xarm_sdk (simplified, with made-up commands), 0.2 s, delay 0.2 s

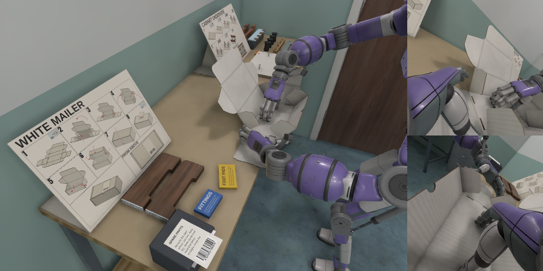R 464 -11 817, 1 1 -100, 12 99 1, 90, tips 16 -4 125, 21 101 126, 4 101 125, -12 101 122. L 443 176 847, -11 -93 -34, -99 11 0, 96, tips 15 36 106, 21 -130 107, 4 -130 108, -12 -131 104. Base. Camera 317 951 1455, 34 -69 -63, -90 -43 -1
right.set_servo_cartesian([464.2, -10.9, 816.6, 179.3, 0.3, 173.2])
right.set_gripper_position(796)
right.move_thumb(15.5, -3.7, 124.6)
right.move_index(20.9, 101.1, 125.6)
right.move_middle(4.1, 101.3, 125.3)
right.move_ring(-12.3, 101.3, 121.7)
left.set_servo_cartesian([442.8, 176.0, 846.6, -179.9, -69.8, -96.7])
left.set_gripper_position(850)
left.move_thumb(14.7, 36.0, 105.9)
left.move_index(21.2, -130.1, 107.1)
left.move_middle(3.7, -130.3, 107.8)
left.move_ring(-12.3, -131.3, 103.8)
base.move(0.0, 0.0, 0.0)

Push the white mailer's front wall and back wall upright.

right.set_servo_cartesian([462.8, -12.5, 809.7, 180.8, -0.2, 173.2])
right.set_gripper_position(789)
right.move_thumb(15.4, -3.5, 125.1)
right.move_index(20.9, 100.3, 125.5)
right.move_middle(3.0, 100.4, 127.0)
right.move_ring(-12.2, 101.5, 121.7)
left.set_servo_cartesian([435.0, 181.9, 845.7, -179.7, -70.0, -94.6])
left.move_index(21.1, -129.6, 107.0)
left.move_middle(3.7, -130.4, 107.7)
left.move_ring(-12.2, -131.2, 103.8)
base.move(-0.2, 0.0, 0.0)
